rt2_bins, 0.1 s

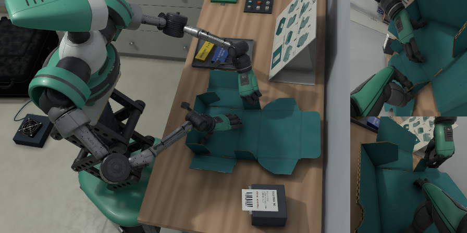R 519 7 -3, 1 2 -100, 63 77 3, 96, tips 15 -37 105, 22 129 107, 4 130 108, -12 130 105, -30 124 85. L 626 147 64, 40 14 -91, -13 99 9, 0, tips 15 -36 124, 24 -50 126, 6 -50 124, -10 -40 62, -21 -39 56. Base. Camera 744 -859 1290, -26 56 -79, 95 29 -11

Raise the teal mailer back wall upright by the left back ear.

0 128 128 128 128 128 128 0 128 128 128 128 128 128 128 128 128 128 128 128 128 128 128 123 127 130 128 131 128 255 128 128 128 128 128 128 128 128 128 128 128 128 128 128 128 128 128 128
